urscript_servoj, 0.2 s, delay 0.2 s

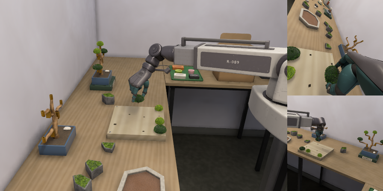R joints 41 84 76 35 -72 -90, 561 -307 114, 8 -13 -99, 79 62 -2, 26, tips 15 15 122, 16 79 123, 7 32 70, -8 29 64, -17 31 57. Torso joints 704. Base. Camera 686 753 622, -13 -90 -42, -99 13 3
servoj([0.7128, 1.4680, 0.076, 0.6184, -1.2574, -1.5624])
rq_move(184)
set_thumb([0.015, 0.015, 0.122])
set_index([0.016, 0.079, 0.123])
set_middle([0.007, 0.032, 0.070])
set_ring([-0.008, 0.029, 0.064])
set_little([-0.017, 0.031, 0.057])
set_torso([0.704])
set_base([0.000, 0.000, 0.0000])

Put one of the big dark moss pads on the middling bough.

servoj([0.5907, 1.5364, 0.122, 0.5416, -1.1583, -1.2671])
rq_move(226)
set_thumb([0.016, 0.023, 0.121])
set_index([0.016, 0.070, 0.123])
set_ring([-0.008, 0.029, 0.063])
set_little([-0.017, 0.031, 0.058])
set_base([0.000, 0.000, 0.0001])
